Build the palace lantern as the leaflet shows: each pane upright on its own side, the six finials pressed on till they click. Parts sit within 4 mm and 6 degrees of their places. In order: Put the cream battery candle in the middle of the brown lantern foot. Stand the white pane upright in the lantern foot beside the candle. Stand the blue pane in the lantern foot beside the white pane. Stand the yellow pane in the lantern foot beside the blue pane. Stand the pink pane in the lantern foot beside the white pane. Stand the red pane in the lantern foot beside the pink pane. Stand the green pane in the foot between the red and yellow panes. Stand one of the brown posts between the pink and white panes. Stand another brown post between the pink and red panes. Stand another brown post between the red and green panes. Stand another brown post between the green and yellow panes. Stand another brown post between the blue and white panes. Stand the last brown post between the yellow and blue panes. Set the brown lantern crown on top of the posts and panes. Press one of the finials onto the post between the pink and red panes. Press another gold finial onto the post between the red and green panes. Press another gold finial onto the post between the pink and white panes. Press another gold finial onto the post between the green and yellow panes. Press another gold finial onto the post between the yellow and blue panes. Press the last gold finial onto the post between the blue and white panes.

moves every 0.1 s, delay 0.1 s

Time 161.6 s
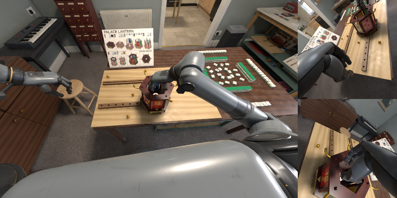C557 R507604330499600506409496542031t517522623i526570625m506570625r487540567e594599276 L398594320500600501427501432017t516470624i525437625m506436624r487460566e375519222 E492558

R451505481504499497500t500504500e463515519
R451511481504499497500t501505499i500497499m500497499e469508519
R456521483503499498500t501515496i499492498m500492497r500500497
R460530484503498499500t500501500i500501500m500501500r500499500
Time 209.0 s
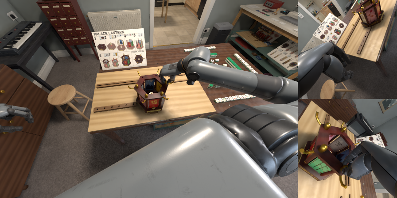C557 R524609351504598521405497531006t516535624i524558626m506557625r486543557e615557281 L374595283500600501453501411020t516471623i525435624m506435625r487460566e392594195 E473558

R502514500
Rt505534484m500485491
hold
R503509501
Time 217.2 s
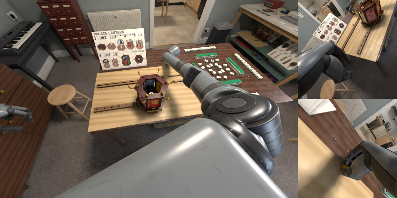C557 R544652441521598504479500598011t517532623i525560625m506559625r487540566e551581330 L374595282500600500453500411020t516471623i525435624m506435625r487460566e392594195 E473558

Rt502515496i500495498m500495497r500500497
R500499500r500500497
R500494500t501513496r500500497
R500488500t501512496i500494498r500500497
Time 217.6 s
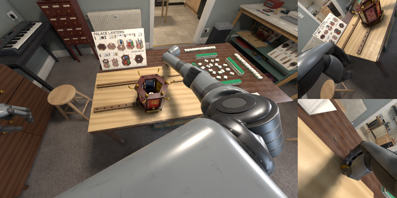C557 R544652440521598504479500598008t517534623i525560625m506559624r487540563e552581329 L374595282500600500453500411020t516471623i525435624m506435625r487460566e392594195 E473558

R500484500r500500497
R500483499r500500497
R500489500
Rr500501498
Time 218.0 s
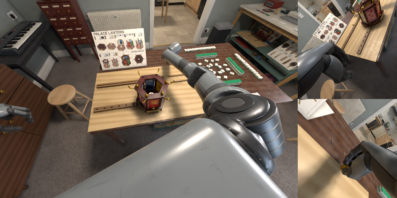C557 R544646441521598505479500598008t517535623i525560624m506559624r487540559e557581329 L374595282500600500453500411020t516471623i525435624m506435625r487460566e392594195 E473558

R500500500
hold
Rr500501499
hold
hold
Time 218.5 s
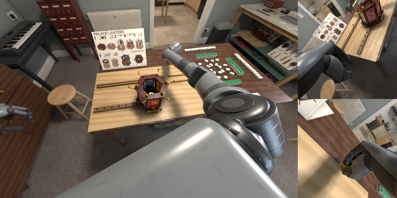C557 R544646440521598504479500598008t517535623i525560624m506559624r487542557e557581329 L374595282500600500453500411020t516471623i525435624m506435625r487460566e392594195 E473558

R496492491500499500500
R491483480500498500500
R488475470500497500500
R486471464500497501500e541500482
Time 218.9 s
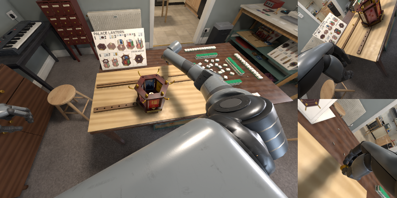C557 R541639433521598505476500597008t517535623i525560624m506559624r487542557e568583324 L374595282500600500453500411020t516471623i525435624m506435625r487460566e392594195 E473558

R484469462499496501500e537496483
R483470462499496500500e531494485
R484470462499496500500
R484470463499496500500
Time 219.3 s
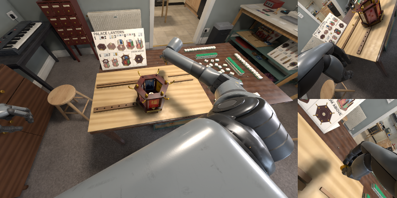C557 R534626417520598507471499596008t517535623i525560624m506559624r487542557e583581316 L374595282500600500453500411020t516471623i525435624m506435625r487460566e392594195 E473558

R484469463499496500500
R484469462499496500500
R484469462498496501500
R484470462498496501500
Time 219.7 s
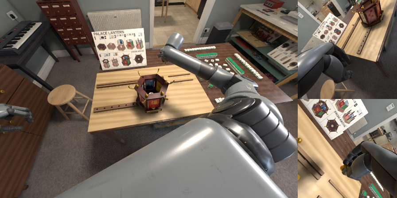C557 R527613402519598508465500594008t517535623i525560624m506559624r487542557e590578312 L374595282500600500453500411020t516471623i525435624m506435625r487460566e392594195 E473558

R483471462499496500500
R482474460499496500500
R481477459499496500500
R480484457499496500500
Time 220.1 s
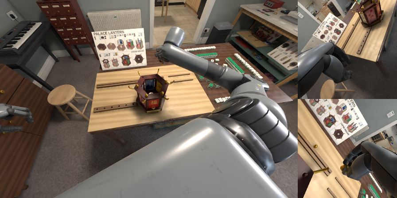C557 R519602385519598508460500592008t517535623i525560624m506559624r487542557e594575310 L374595282500600500453500411020t516471623i525435624m506435625r487460566e392594195 E473558

R479491457499496500500
R480499460499496500500
R486510473
R493517487
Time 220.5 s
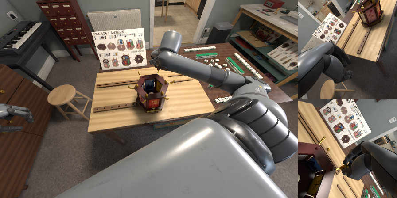C557 R512601369518598509455500589008t517535623i525560624m506559624r487542557e595577308 L374595282500600500453500411020t516471623i525435624m506435625r487460566e392594195 E473558

R498514496
hold
R500500500499500500500
hold
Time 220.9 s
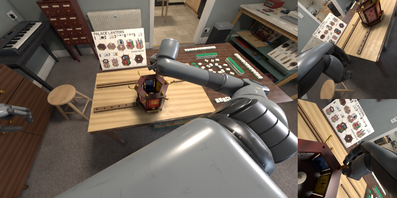C557 R511605368518598508455501589008t517535623i525560624m506559624r487542557e594578307 L374595282500600500453500411020t516471623i525435624m506435625r487460566e391594195 E473558

hold
R499503500500499500500
R499506500
R499507500
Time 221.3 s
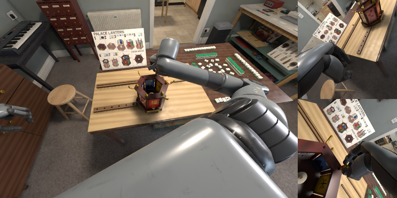C557 R511606368518598508454501589008t517535623i525560624m506559624r487542557e594578307 L374595282500600500453500411020t516471623i525435624m506435625r487460566e392594195 E473558

R500506500
R500505500
R500505500
R500504500
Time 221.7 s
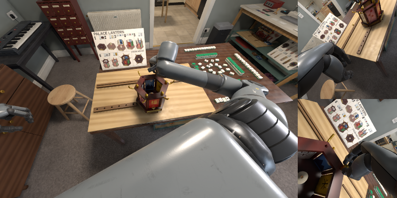C557 R511608368518598508454501589008t517535623i525560624m506559624r487542557e594579307 L374595282500600500453500411020t516471623i525435624m506435625r487460566e392594195 E473558

hold
hold
hold
R500503500t503519493i499489496m500491496r500501500
R500506500t504529486i499484493m500486493
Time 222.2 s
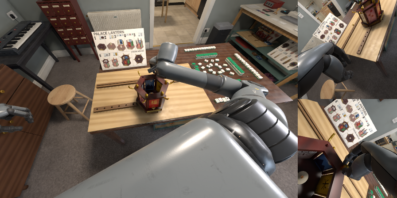C557 R511609368518598508454501589008t517535623i525560624m506559624r487542557e594579306 L374595282500600500453500411020t516471623i525435624m506435625r487460566e392594195 E473558

R500508499t504530486i499484493
R501510499i499484493m500485493
R501513500
R501514501r500500499e502500498
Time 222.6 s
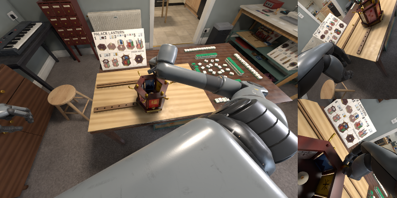C557 R510610369518598510454499589006t516536623i525559624m506559624r486543557e594580307 L374595283500600501453501411020t516471623i525435624m506435625r487460566e392594196 E473558

R502514500
R502514500
R502509500
R502504500
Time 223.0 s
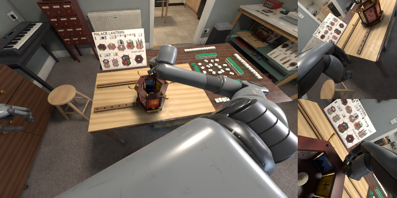C557 R510610369518598510454499589006t516536623i525559624m506559624r486543556e595579307 L374595283500600501453501411020t516471623i525435624m506435625r487460566e392594196 E473558

R502499501
R502496500
R501496500
Ri499487495m500484491
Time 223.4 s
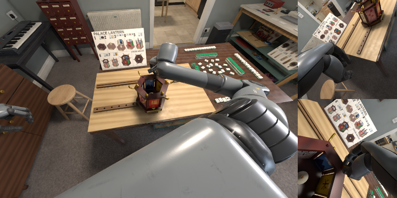C557 R511609368518598508454501589005t516537622i524557623m506559625r486543556e595578306 L374595282500600500453500411020t516471623i525435624m506435625r487460566e392594195 E473558

hold
hold
R500492499
R500486499
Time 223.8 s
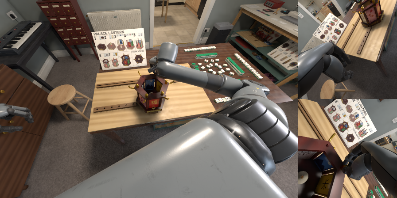C557 R511608368518598508454501589004t516537622i524557623m506559625r486543556e595578307 L374595282500600500453500411020t516471623i525435624m506435625r487460566e392594195 E473558

R500488499
R500494500
hold
Rm500483490
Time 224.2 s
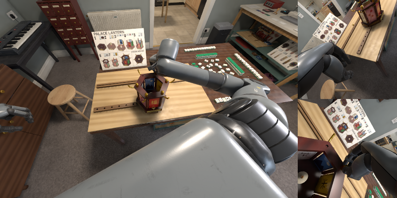C557 R511605368518598508454501589004t517537622i524557623m506559625r486543556e595578307 L374595282500600500453500411020t516471623i525435624m506435625r487460566e392594195 E473558

hold
R500499500
R500501500
R500504500
R501505500
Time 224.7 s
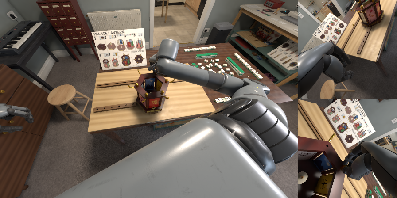C557 R511606368518598508454501589004t517537622i524557623m506559625r486543556e595578307 L374595282500600500453500411020t516471623i525435624m506435625r487460566e392594195 E473558

R501505500
R500505500
R500504500
R500502500
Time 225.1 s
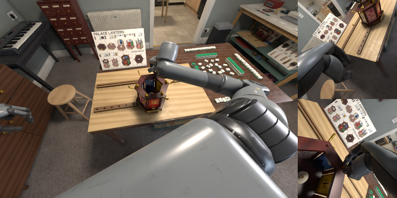C557 R511608368518598508454501589004t517537622i524557623m506559625r486543556e595579307 L374595282500600500453500411020t516471623i525435624m506435625r487460566e392594195 E473558

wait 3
R500500500t501514495i500494498m500490495
R500499500t499500500i500499500m500499500
Rt500499500i500501500m500501500
Rt500499500i500502500m500502500
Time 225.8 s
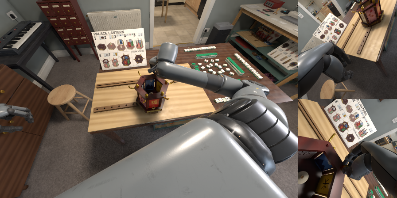C557 R511608368518598508454501589006t516536623i524558624m506560625r486543556e595579307 L374595282500600500453500411020t516471623i525435624m506435625r487460566e392594195 E473558

Rt500498500i500503500m500503500
R500498500t500498500i500503500m500503500
R500487502500499500500t500497500i500503500m500504500
R500476507500496500500t500496500r500499504
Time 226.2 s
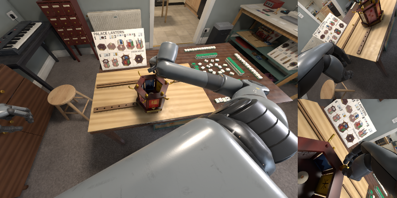C557 R511606368518598508454501589013t516533623i525562624m506564625r486543556e595578307 L374595282500600500453500411020t516471623i525435624m506435625r487460566e392594195 E473558

R501480524501488502500t501495501i500503501r500497506
R502491541502481504500m500501499r500498507
R503498550502476505500i500502501r500499506
R502501550502475505500r500500504
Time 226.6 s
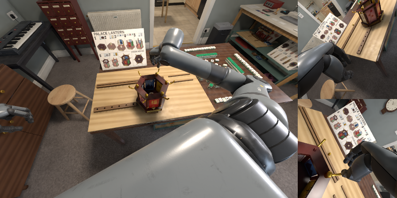C557 R511601383511598514433497574020t517529623i525564625m506566624r487540564e594574310 L374595282500600500453500411020t516471623i525435624m506435625r487460566e392594195 E473558

R500505546503476505500t500499500i500501500
R496509540503476505500r500500501
R492516532503475505500r500500501
R488523524503475505500
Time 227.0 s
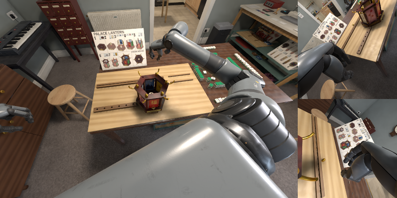C557 R509605401498598518411490545021t517528623i525565625m506566624r487540566e589574316 L374595282500600500454500411020t516471623i525435624m506435625r487460566e392594195 E473558

R483531515503476505500
R478536508502476506500
R476540503502476505500
R475542500503476505500
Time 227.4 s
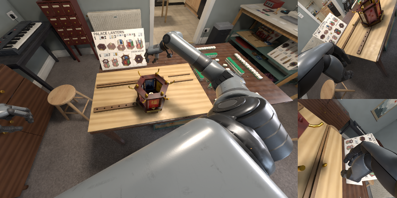C557 R500620405484597518402482511021t517528623i525565625m506566624r487540567e577580321 L374595282500600500454500411020t516471623i525435624m506435625r487460566e392594195 E473558

R474544499503475504500
R474543499503476504500
R477536499502479504500
R482529498502484503500
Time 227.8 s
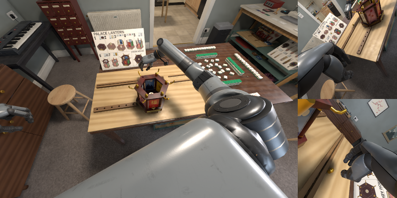C557 R489637404471595513406475477021t517528623i525565625m506566624r487540567e558584327 L374595282500600500454500411020t516471623i525435624m506435625r487460566e392594195 E473558

R490516499502491501500
R498505500501497500500
R501500500
hold
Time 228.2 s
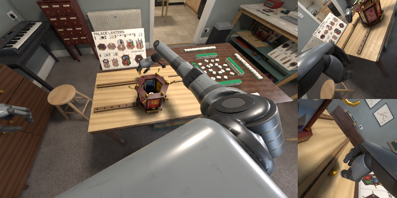C557 R486642404469594512409474468021t517528623i525565625m506566624r487540567e551583329 L374595282500600500453500411020t516471623i525435624m506435625r487460566e392594195 E473558

R501502500
R502511500
R502522499
R501525499
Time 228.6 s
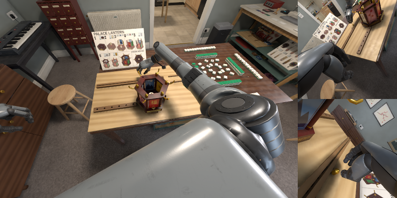C557 R487646403469594512409474469021t517528623i525565625m506566624r487540567e549583329 L374595282500600500453500411020t516471623i525435624m506435625r487460566e392594195 E473558

R501522500t500503500i500497500m500498500
R500514500t500505500i500495500m500495500
R500506500i500495500
R500501500500500499500t500504500i500495500m500495500
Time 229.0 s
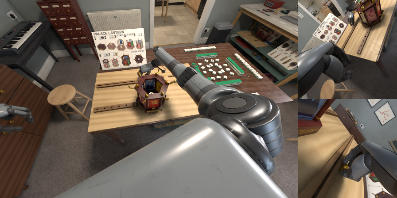C557 R487653403469594512409474469014t517531624i525562625m506562624r487540567e544583329 L374595282500600500453500411020t516471623i525435624m506435625r487460566e392594195 E473558

Rt500499500i500499500m500495500
Rm500495500
Rt500504499i500497499m500500499
Rt501511497i500495498m500499498r500500498
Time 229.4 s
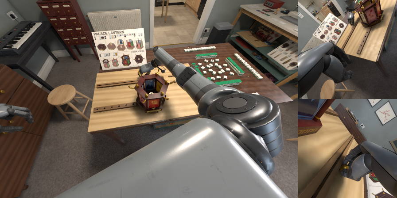C557 R487653403470595512409475468012t517531624i525561625m506558625r487540567e544583329 L374595282500600500453500411020t516471623i525435624m506435625r487460566e392594195 E473558

R501500500t501512497i500494498r500500497
R500494500t501510498m500497499r500500497
R500488500r500500497
R500483499m500496499r500500497
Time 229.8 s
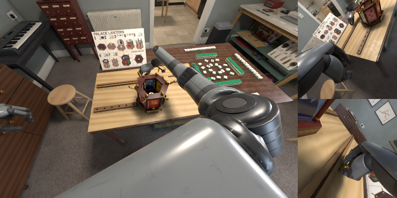C557 R487651403470595512408475469010t516533624i525561625m506560624r487540563e546583329 L374595282500600500453500411020t516471623i525435624m506435625r487460566e392594195 E473558

R500483499r500500497
R500490500t502509497i499493498m500496498r500500497
R500496500r500500497
Rr500501497
